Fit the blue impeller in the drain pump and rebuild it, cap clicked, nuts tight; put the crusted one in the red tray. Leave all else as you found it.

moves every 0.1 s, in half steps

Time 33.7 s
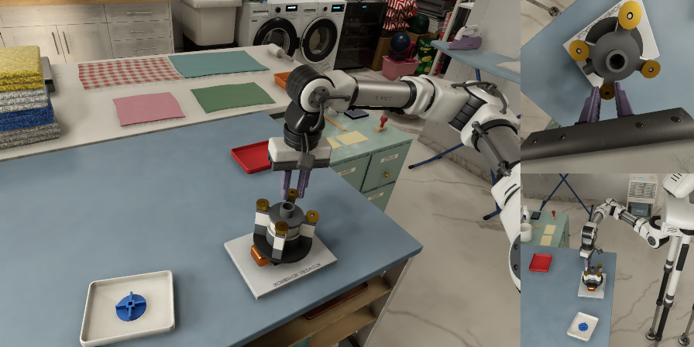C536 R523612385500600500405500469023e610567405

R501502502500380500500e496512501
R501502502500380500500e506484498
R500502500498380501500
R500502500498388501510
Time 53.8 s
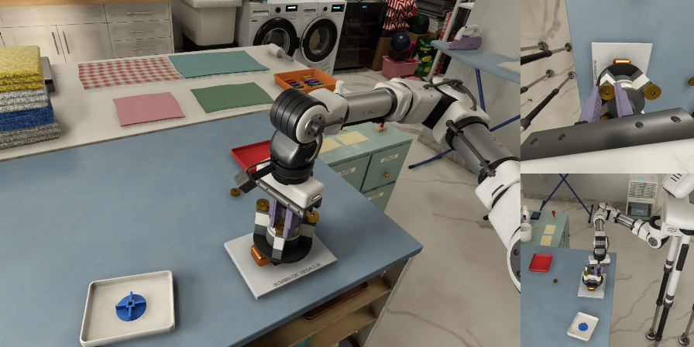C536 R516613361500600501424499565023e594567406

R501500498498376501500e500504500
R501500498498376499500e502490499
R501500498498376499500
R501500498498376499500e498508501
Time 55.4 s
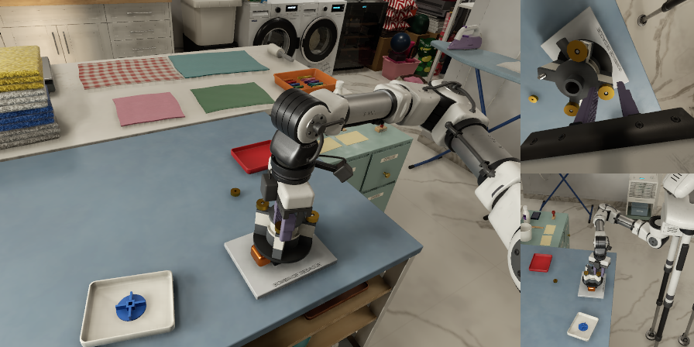C536 R516612360500600500521500402033e594568406

R501500502500546500500
R500500500500590500500
R500500500500614500500
R498500501500620500500
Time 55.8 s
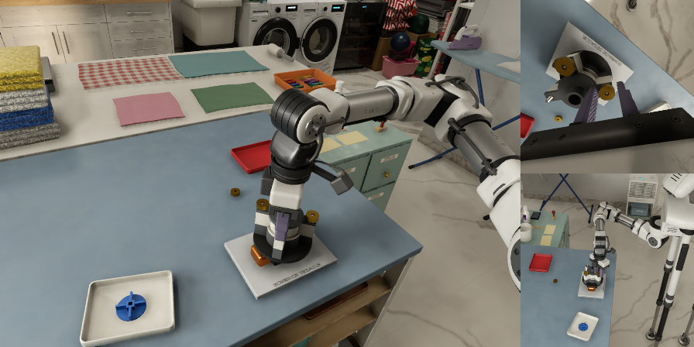C536 R516613360500600500470500405033e594564406

R500500500500620500500
R500500500500620500500
R500500500500620500500
R501500502500620500500
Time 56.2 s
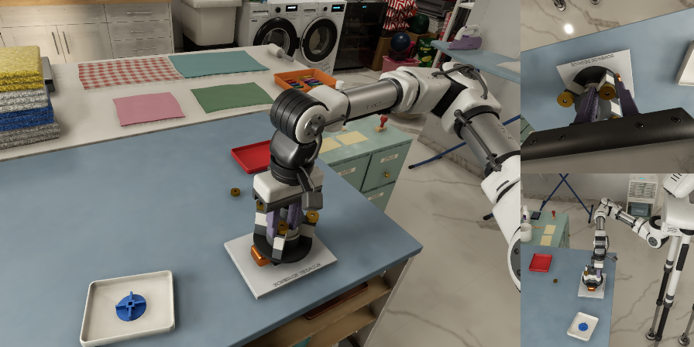C536 R516613360500600500409500459033e595558404

R500500500500620500500
R500498500500620500500
R500498500500620500500
R500500500500620500500
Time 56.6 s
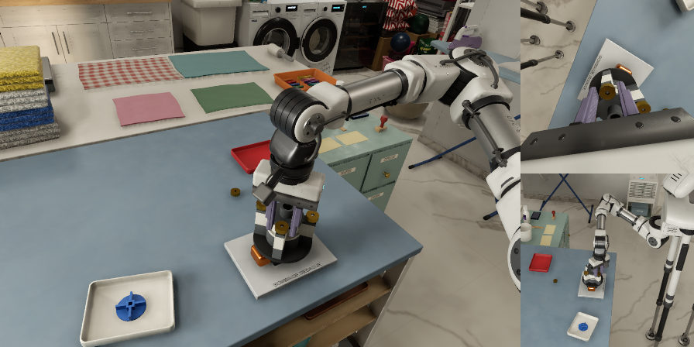C536 R516612360500600500405500531033e596550403

R500500500500620500500e503486495
R500500500500620500500e503492497
R500500500500620500500e502498499
R500500500500620500500e500500500
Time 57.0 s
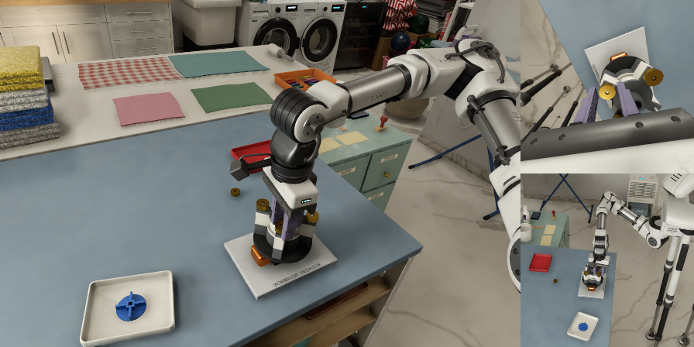C536 R516613361500600500470500596033e597547402

R500500500500620500500e499496498
R500500500502620499500e499506502
R500500500502620499500
R500500500500620500500e500502500
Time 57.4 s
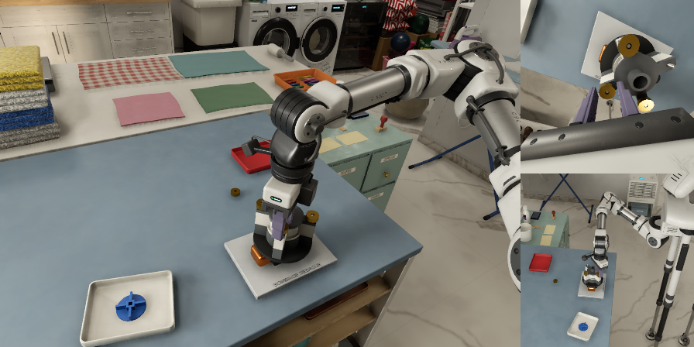C536 R516613360500600500552500586033e597547402

R500500500500622500500e500500500
R500500500500620500500e500502500
R500500500500620500500e498504501
R500500500500620500500
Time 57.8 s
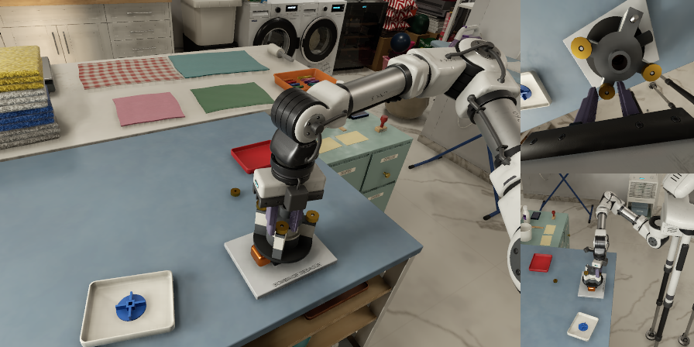C536 R516613361500600500598500518033e597547402

R500500500500620500500e500480494
R500500500499612498467e500498500
R500500500499574498500
R500500500500530500500e499510502
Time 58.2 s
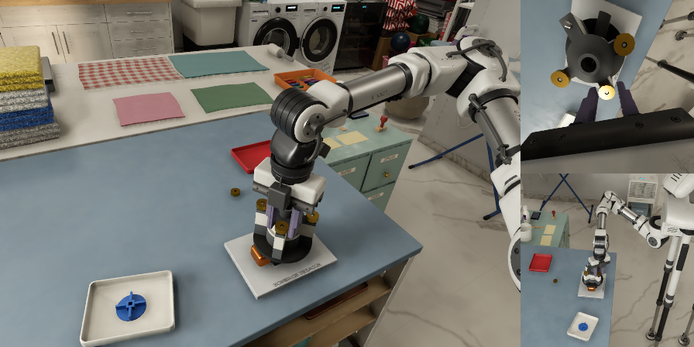C536 R516613360500600500585500448029e597546401

hold
R502500499500500500500
hold
hold
hold
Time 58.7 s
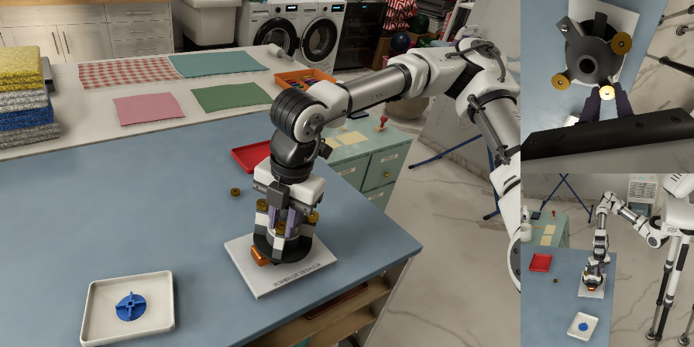C536 R516613361500600500584500445023e597547401

R502500499500452500500
R502500499500404500500
R502500499500380500500
R502500499500378500500e495544512
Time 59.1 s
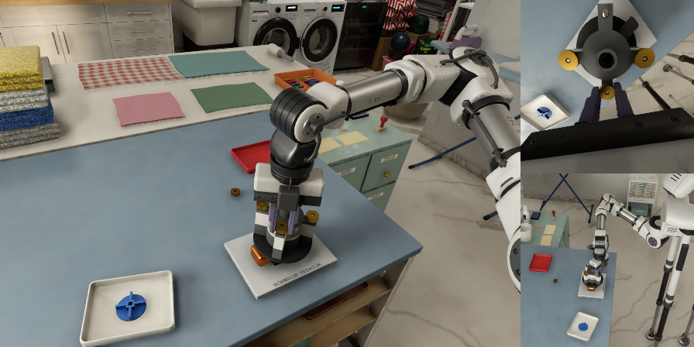C536 R516613361500600500600500504023e596551403

R502500499500378500500
R502500499500378500500
R501500498498378501500
R501500498498378501500
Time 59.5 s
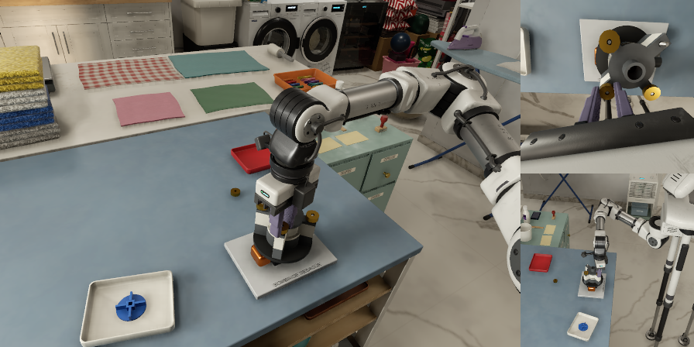C536 R516612361500600500563500578023e595559405

R501500498498378501500e496540507
R501500498498378501500
R501500498498378501500
R501500498498378501500
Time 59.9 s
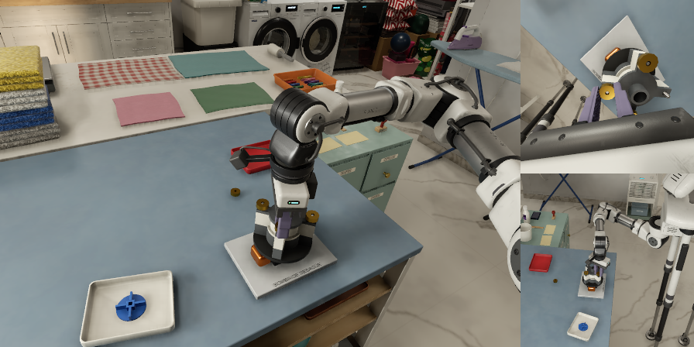C536 R516612361500600501484499599023e594565406

R501500498498378501500e501516502
R501500498498378501500e502498499
R501500498498378499500
R501500498498378499500
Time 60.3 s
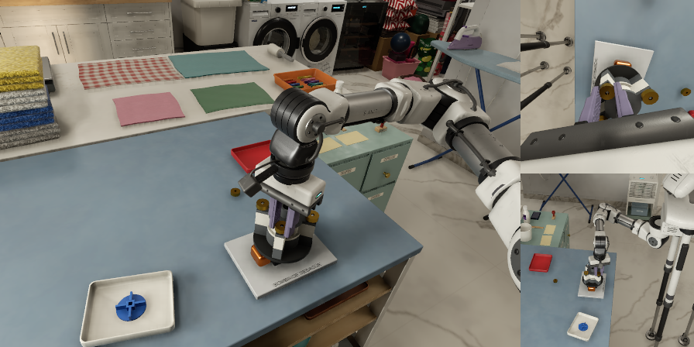C536 R516612361500600501422499562023e594567406

R501500498498378499500e500500500
R502500499498378499500e504488499
R501500498498378499500
R501500498499378498500
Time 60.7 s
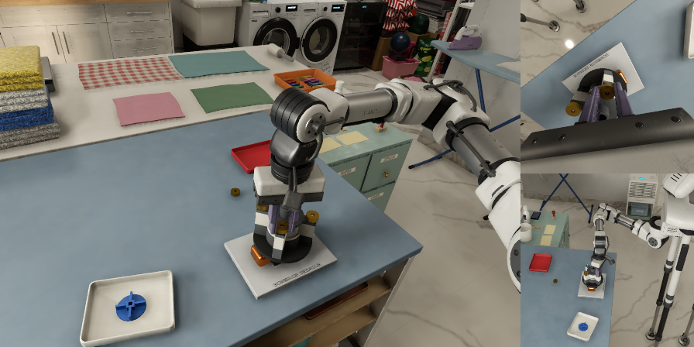C536 R516612361500600500404500472023e594567406

R501500498500378500500e500496500
R501500498500378500500
R501500498500380500500
R501500498499380498500e496508501
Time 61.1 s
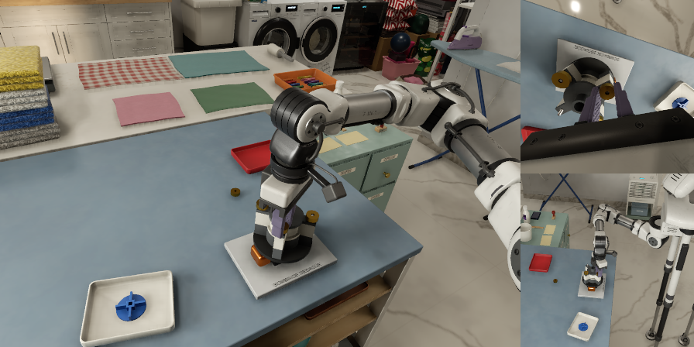C536 R516612361500600500448500414023e594568406

R501500498499378498500e502486499
R501500498500386500510
R501500498500426500500
R501500498499468498500
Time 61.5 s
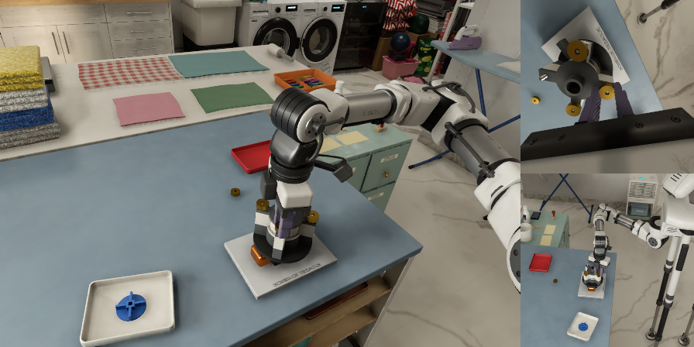C536 R516612361500600500520501402023e594568406

hold
hold
hold
R501500502500508500500
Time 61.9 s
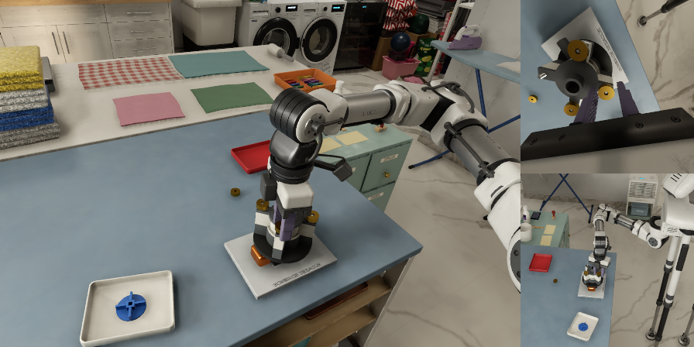C536 R516612360500600500521500402033e593568406

R501500502500548500500
R500500500500592500500
R500500500500616500500
R500500500500618500500
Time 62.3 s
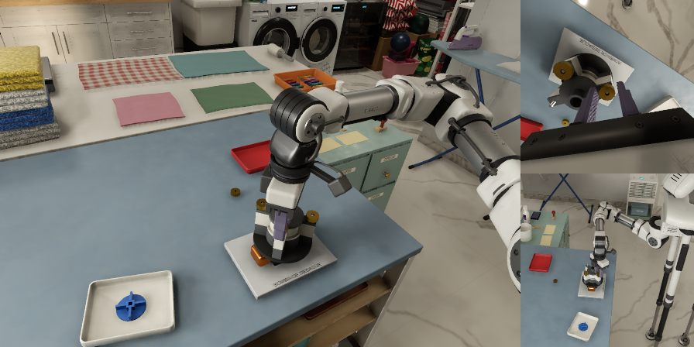C536 R516612360500600500460500409033e594564406

R500500500500620500500
R500500500500620500500
R500500500500620500500
R500498500500620500500e508458492
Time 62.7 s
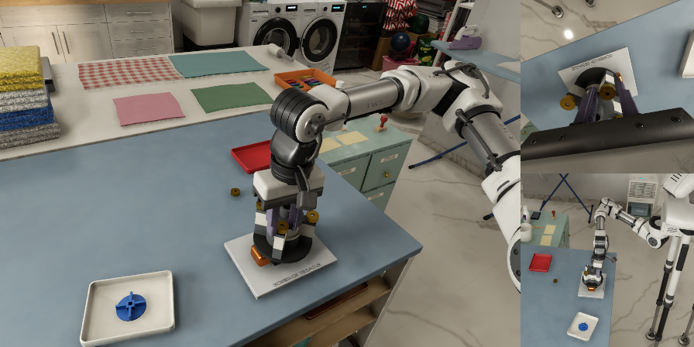C536 R516612360500600500409500459033e596558404

R500498500500620500500
R501500502502620499500
R500500500500620500500
R500500500500620500500e504470491
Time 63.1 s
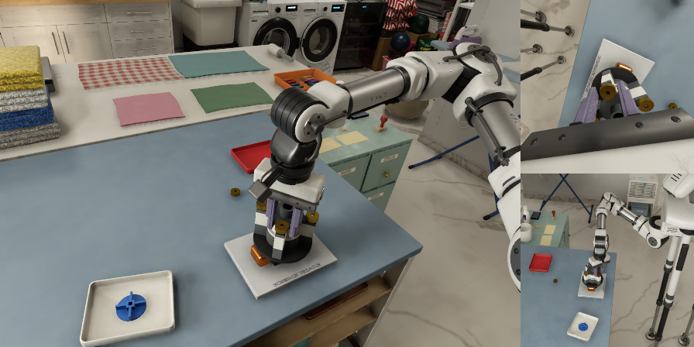C536 R516612360500600500409500541033e597549402

R500500500500620500500e501494498
R500500500500620500500
R498500501500620500500e501504502
R500498500500620500500e500500500
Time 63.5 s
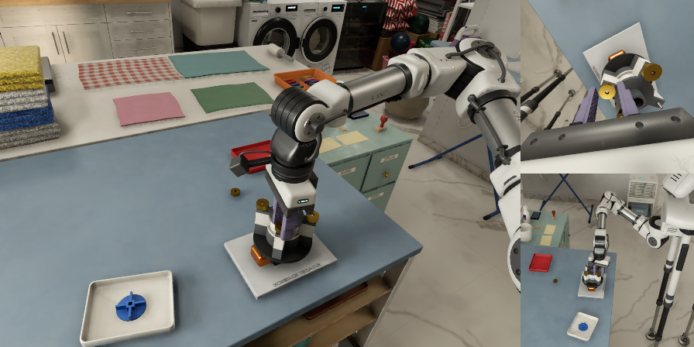C536 R516612360500600500481500598033e597547402

R500500500500620500500e498502501
R500500500502620499500e498500501
R500500500500620500500e499496498
R500500500500620500500e498506501
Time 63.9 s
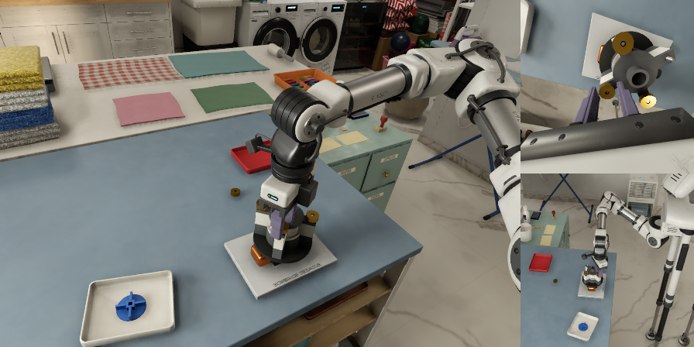C536 R516612361500600500561500579033e597547402

R500500500500620500500
R500500500500620500500e498504501
R500500500499620498500e498502501
R500500500499620498500e498502501
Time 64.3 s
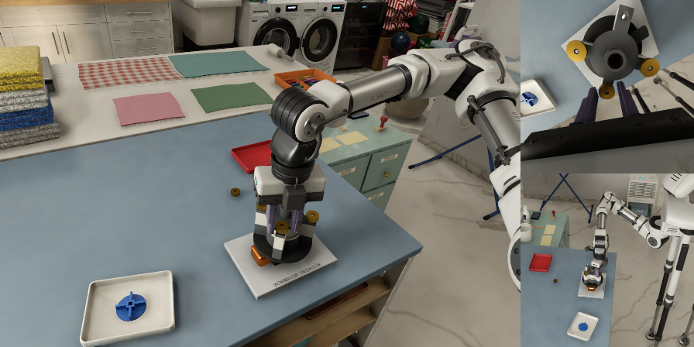C536 R516612360500600500600500507033e597547402

R500500500500620500500e498504501
R500500500502614499467
R500500500500574500500
R500500500500530500500
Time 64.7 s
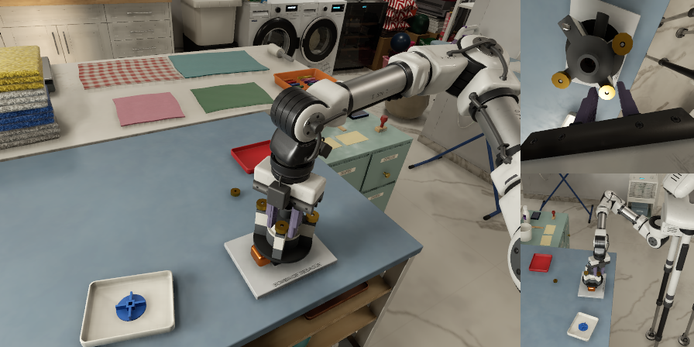C536 R516612360500600500584500446033e597545401

hold
hold
hold
hold
hold
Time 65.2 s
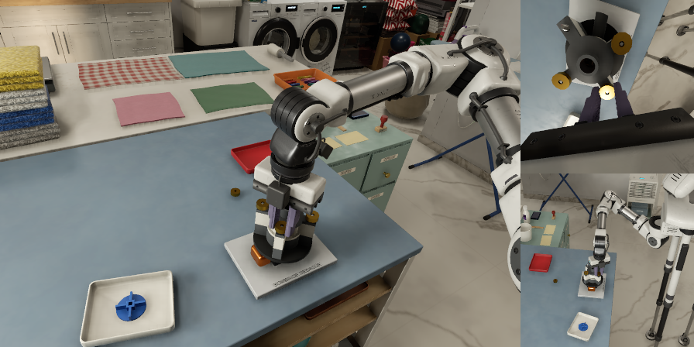C536 R516612361500600500584500446023e597545401

R502500499500454500500e498522507
R502500499500406500500
R502500499500380500500
R502500499500378500500
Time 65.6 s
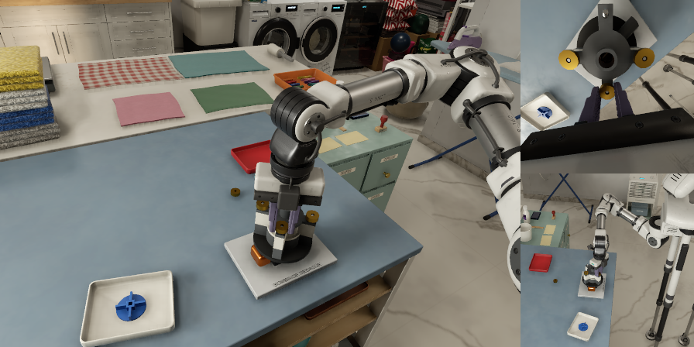C536 R516612361500600500600500505023e597551403

R502500499500378500500e493544510
R502500499500378500500
R502500499500378500500
R502500499500378500500
